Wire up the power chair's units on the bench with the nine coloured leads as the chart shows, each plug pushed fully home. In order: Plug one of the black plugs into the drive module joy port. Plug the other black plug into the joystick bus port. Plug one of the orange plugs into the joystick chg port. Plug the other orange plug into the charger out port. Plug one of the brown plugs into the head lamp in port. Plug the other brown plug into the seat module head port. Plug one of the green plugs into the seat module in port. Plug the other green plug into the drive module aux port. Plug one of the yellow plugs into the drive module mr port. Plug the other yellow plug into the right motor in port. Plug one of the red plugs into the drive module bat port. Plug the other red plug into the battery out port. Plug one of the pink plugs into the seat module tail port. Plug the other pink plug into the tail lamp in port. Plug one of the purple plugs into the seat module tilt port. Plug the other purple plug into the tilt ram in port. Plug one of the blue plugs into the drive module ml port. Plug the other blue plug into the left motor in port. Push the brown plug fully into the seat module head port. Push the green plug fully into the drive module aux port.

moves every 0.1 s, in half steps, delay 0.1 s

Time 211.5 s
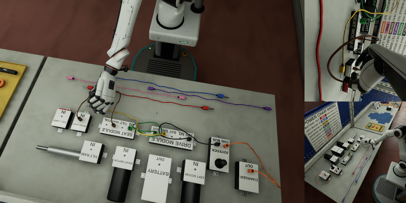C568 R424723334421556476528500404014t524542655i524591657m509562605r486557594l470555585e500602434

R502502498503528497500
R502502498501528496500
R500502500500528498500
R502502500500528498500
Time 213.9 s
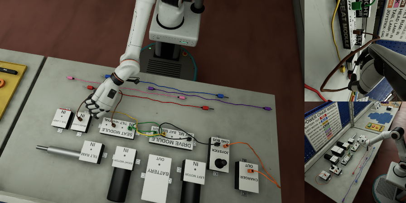C568 R424722335420560506493501400021t524537655i524596657m509562605r486557594l470555585e506603428

R502492502
R500492502
R500494502
R501496504
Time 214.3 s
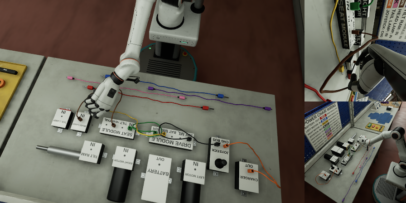C568 R424720335420560506493501400021t524537655i524596657m509562605r486557594l470555585e506602429

R501500504
R502502502
R500504502
R500504502500498500500
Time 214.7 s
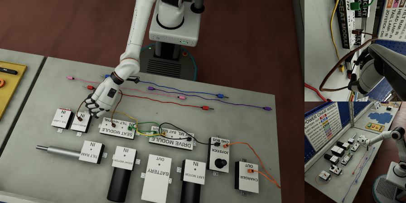C568 R424721335420560506493501400021t524537655i524596657m509562605r486557594l470555585e506602429

R501504504502490502500
R501504504501482504500
R499504506499476504500
R499504506500472502500
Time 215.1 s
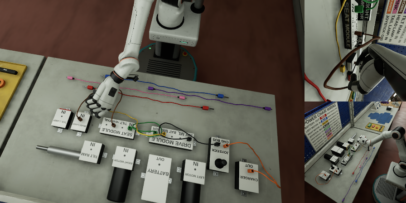C568 R424722335419558497505502400021t524537655i524597657m509562605r486557594l470555585e505602431

R501506506500472502500
R499506504499472504500
R499506506499470504500
R499504506500470502500
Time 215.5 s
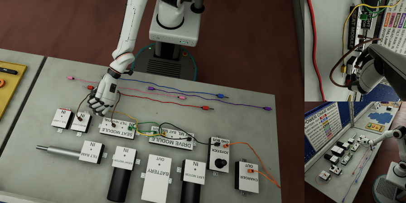C568 R424723335419556480526502403021t524537655i524597657m509562605r486557594l470555585e501602433

R501502506500474502500
R501502504498478502500
R500500502498486500500
hold
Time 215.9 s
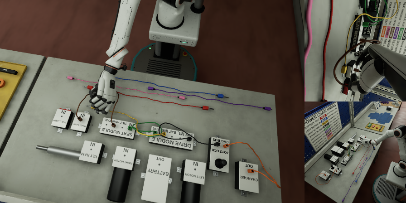C568 R425724335423554467541502409021t524537655i524597657m509562605r486557594l470555585e497602435

hold
hold
R497510503500502500500
R493524503
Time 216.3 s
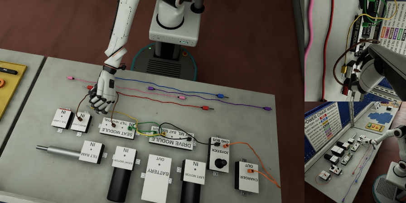C568 R424725335423555467541502409021t524537655i524597657m509562605r486557594l470555585e497602435

R491538502500502500500
R494540501498504500500
R498536502
R500524502
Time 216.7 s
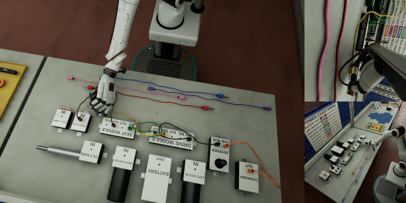C568 R423734335423555468539501408021t524537655i524597657m509562605r486557594l470555585e493607430

R502512502
Ri500500499
hold
hold
Rt500504500i500497500
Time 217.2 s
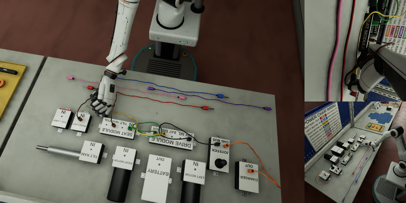C568 R423736335423555468539501408021t524537655i524596656m509562605r486557594l470555585e492608429

Rt500505500i500496500
Ri500495500
Rt500503500i500495500
Ri500495500
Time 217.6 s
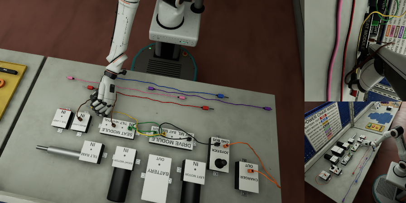C568 R423736335423555468539501408014t524541655i524592656m509561605r486557594l470555585e492608429

Rt500502500i500495500
Rt500502500i500495500
Rt500503500i500495500
Rt500503500i500495500
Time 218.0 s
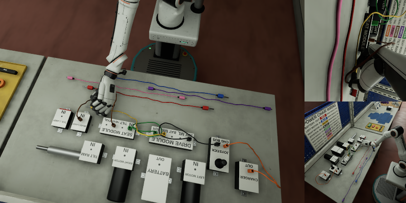C568 R423736335423555468539501408009t524544655i525586657m509561605r486557594l470555585e492608429

Rt501504500i501495500
Rt500504500i501494500
Rt500500499i500499499
Rt501507497i501493496m500500499r500500498l500500498
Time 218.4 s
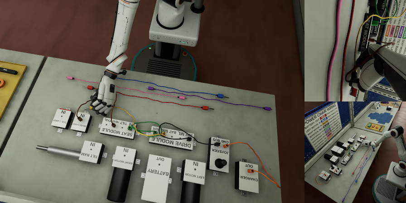C568 R423735335423555468539501408005t524546655i526583658m509561605r486557594l470555585e492608429

Rt502514494i503487493m500500496r500500496l501500496
Rt502519492i503483491m500500495r500500496
Rm500500495r500500496l501501496
Rm500500495r500500496l501501496
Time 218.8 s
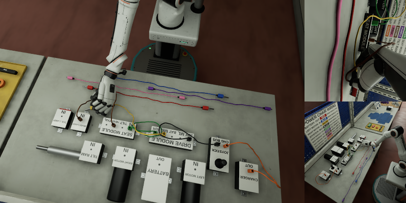C568 R423736335423555468539501408003t523547655i526581656m509562600r486557589l470556580e492608429

Ri503484492m500500496r500500496
Rm500500496r500501496l500501497
R500494502m500500496r500501496l500501497
R500478502498502502500
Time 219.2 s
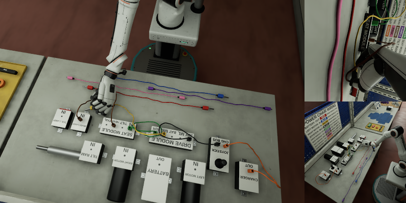C568 R423735335423555468539501408003t523547655i526581656m509562594r486558584l470557576e492608429

R502456502495502503500t503519491m500501496r499501496l500501497
R503434503493500505500
R503420505492500507500
R503416505490500508500i503483491m500502498r500502499l500501499
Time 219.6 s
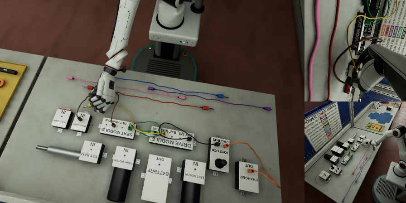C568 R423722335421550466538498408003t523547655i526581656m509563590r486558581l469558573e497602435

R507416508491500506500
R513418515496506499500
R524422523504512491500r499502499
R537438537510516482500
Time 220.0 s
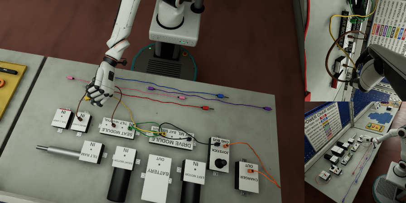C568 R426704338420550468535495406004t523547655i526580656m509564589r486560580l469559573e507594446

R549456549514518474500
R556470555516518471500
R560482554516518471500
R565490551514516470500
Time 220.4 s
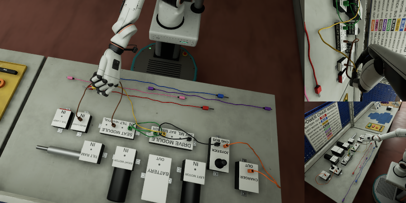C568 R438698350428568484522500402004t523547655i526580656m509564589r485561580l469559572e519588461

R568494547513514470500
R571496542510510471500
R575498532508506473500
R580500517506504471500
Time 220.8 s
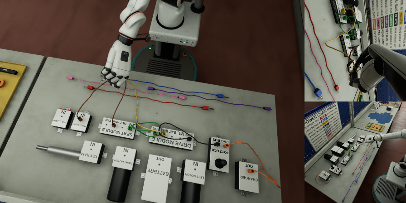C568 R455698359443582494514503401004t523547655i526580656m509564589r485561580l469559572e526587471

R582496501506502471500
R577494482504502470500
R569490464502504472500
R553486444498506471500
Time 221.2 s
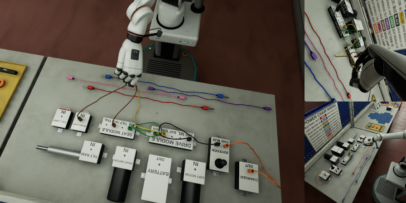C568 R472697356461592497513502401004t523547655i526580656m509564589r485561580l469559572e527587473

R538480428496508471500
R519480422496512471500
R505482417494516470500
R496486415492518470500
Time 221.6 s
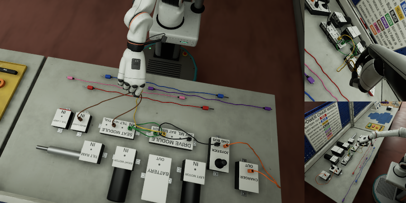C568 R478694339481598498503498400004t523547655i526580656m509564589r485561580l469559572e522588461

R491488416492518472500
R487488417491518474500
R485490417491518476500
R483492419491516476500
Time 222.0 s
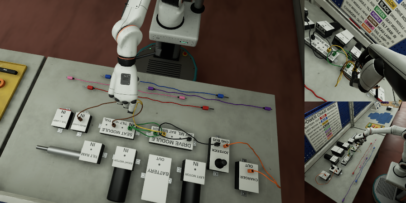C568 R477692321501600495488495401004t523547655i526580656m509564589r485561580l469559572e515592446

R483494417489516475500
R481496418489516475500
R481498418489514475500
R481500418489514475500
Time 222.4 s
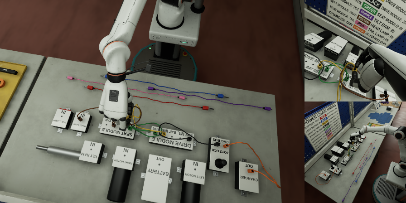C568 R474691302519597489476493403004t523547655i526580656m509564589r485561580l469559572e508600432

R483504419489514475500
R481508418487514475500
R480512422485516474500
R481518426485516474500
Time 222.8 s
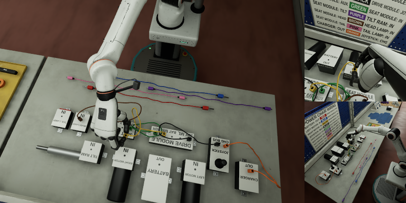C568 R471692283536591480465493406004t523547655i526580656m509564589r485561580l469559572e500612419

R483524435487514475500
R487530456490514479500
R491530476494512482500
R496516491
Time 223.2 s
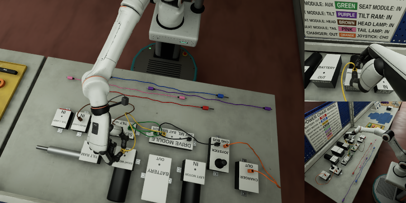C568 R470698272548583472456495410004t523547655i526580656m509564589r485561580l469559572e496622411

R497506497497504497500
hold
hold
hold
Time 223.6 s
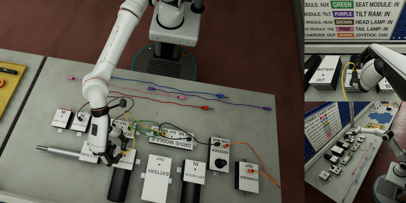C568 R469699272549582470455494411004t523547655i526580656m509564589r485561580l469559572e495622411

hold
hold
hold
hold
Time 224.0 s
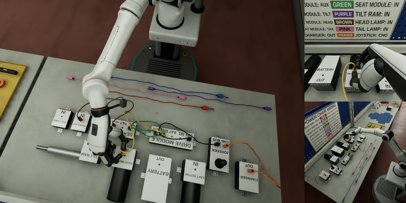C568 R469699272549582470455494411004t523547655i526580656m509564589r485561580l469559572e495622411

hold
hold
R500510498506502501500
R501522496508504502500
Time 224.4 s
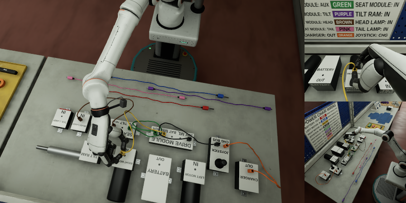C568 R469700272548583471454495411004t523547655i526580656m509564589r485561580l469559572e495623410

R501524496506502501500
R500518500
R500510502
R501510504
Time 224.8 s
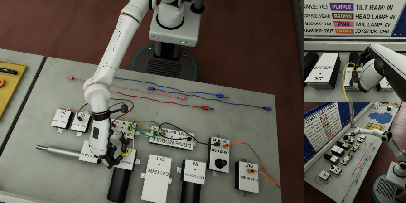C568 R469705271548583473454498411004t523547655i526580656m509564589r485561580l469559572e495625409

R500510502
R500510502
hold
hold
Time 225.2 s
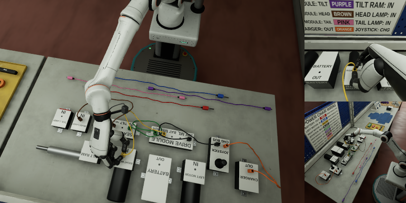C568 R469707271548583473453498412004t523547655i526580656m509564589r485561580l469559572e495626409

hold
hold
R502502502
R502506502
R502510502
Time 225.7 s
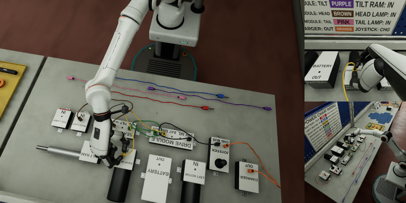C568 R469707271548583473453498412004t523547655i526580656m509564589r485561580l469559572e495626408

R502512502
R502514502
R502516502
R502514502
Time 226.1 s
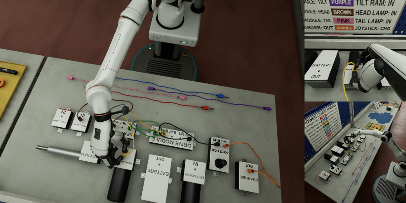C568 R469709271548583473453498412004t523547655i526580656m509564589r485561580l469559572e495626408

R502514502
R503518503
R503522503
R504524501
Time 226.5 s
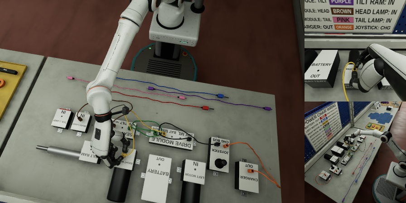C568 R469710271548583472453497412004t524547655i526580656m509564589r485561580l469559572e495627408

R503528503
R503524503
R503520503
R503520503
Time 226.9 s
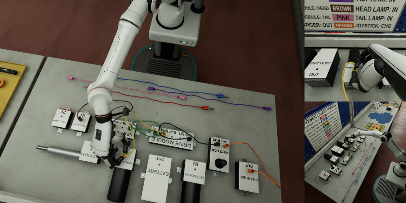C568 R469713271548583472453497412004t524547655i526580656m509564589r485561580l469559572e494628407

R503522503
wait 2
R502510502t501510496i501491496
R502500500t499500500i500499500
R500498500500500498500t500499500i500501500
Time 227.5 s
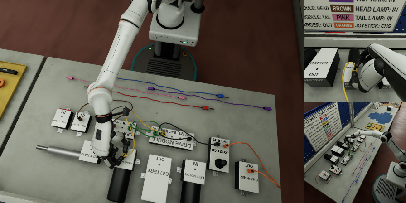C568 R469713271547584473453497412005t524546655i526580656m509564589r485561580l469559572e494628407

R502498502t500499500i500502500
Rt501499500i500503500
Rt501498500i500503500
Rt501494500i499509500m500498506r500497504l501498503
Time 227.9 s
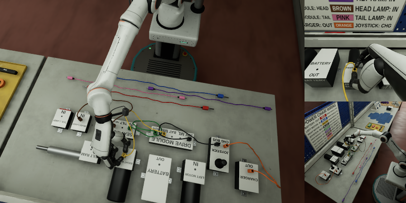C568 R469713271548583473453498412008t524544655i526583656m509564589r485561580l469559572e494628407

R500494502t500495500m500497510r501496505l500498504
R491474506t500498500m500497511r500497509l501497508
R481448512t500502500i499501501m500500509r500500506l500499505
R475422521t500503500m500501506r500500504l501500503
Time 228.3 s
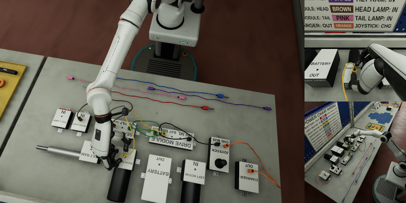C568 R467709272548583472453498412015t524540655i525591656m509561600r486557587l469556579e494626409

R476408528m500501504r500500503l501500502
R500412539502498500500r500500503l501500502
R532430550502494500500r500500503l500500502
R566460555502490502500r500500503l500500502
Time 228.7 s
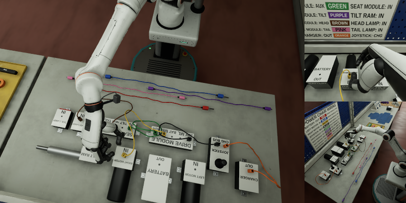C568 R465691278548583473454498411013t524542655i524591657m509562605r486558591l469556582e496615417

R586484555504486501500
R595498555504484501500l501499502
R595500555504482501500
R594500557506480501500
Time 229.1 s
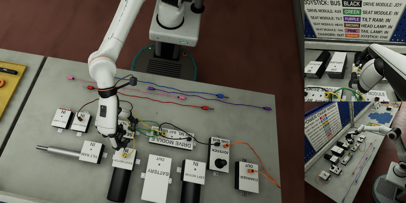C568 R484687290549584478462497408013t524542655i524591657m509562605r486557594l470556584e505604427

R594502557506480501500
R595504555504482501500
R597504555504484501500
R594508557504486501500
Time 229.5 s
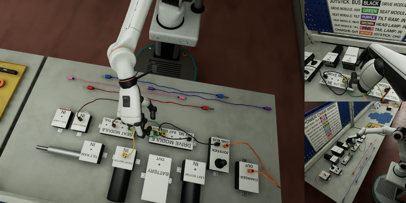C568 R504688303550586486474499404013t524542655i524591657m509562605r486557594l470555584e513597436

R594512557502490498500
R594518557502492498500
R594522557502492500500
R589528554
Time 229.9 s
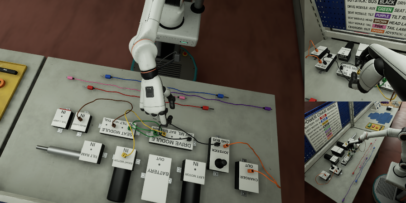C568 R525691315550586489480500402013t524542655i524591657m509562605r486557594l470555584e521592446

R585536553502494498500
R581548552
R576556547500496498500
R572566544500496500500
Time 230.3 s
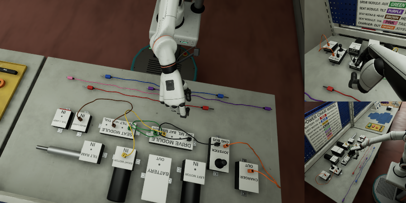C568 R544700326550586492483500401013t524542655i524591657m509562605r486557594l470555585e525590451

R563572538500496500500
R556578534502496498500
R543578528500496498500
R526564520
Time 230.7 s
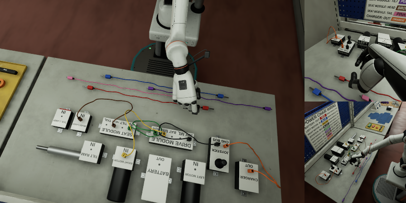C568 R557717334550586494486501401013t524542655i524591657m509562605r486557594l470555585e528592445

R514546511500498500500
R507524506
hold
hold
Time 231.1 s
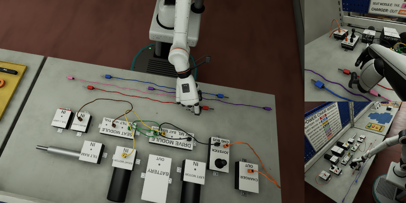C568 R561726336550587495487501401013t524542655i524591657m509562605r486557594l470555585e528593441

hold
R498498502
hold
R498498502
hold
R498498502
hold
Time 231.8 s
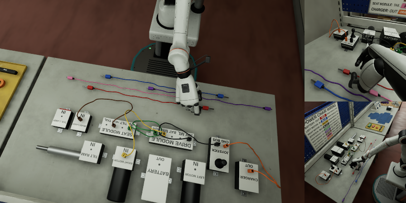C568 R560726336550587494487501401013t524542655i524591657m509562605r486557594l470555585e528593441

hold
R510502500500502500500
R521508498
R529518498498502502500
R531526498498504502500
